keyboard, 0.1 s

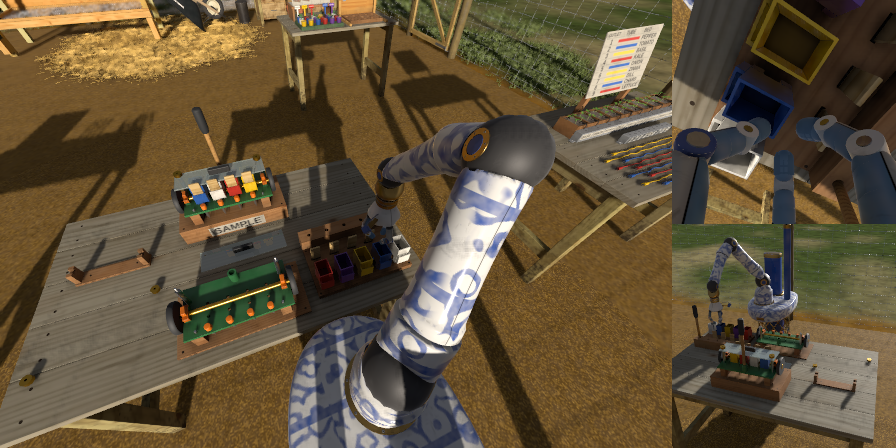R 137 660 502, 0 100 -1, -35 1 94, 25, tips 0 -21 146, 18 10 147, -18 10 146. Base. Camera 785, 0 77 64, 100 0 0

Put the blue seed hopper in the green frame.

> a1 f7
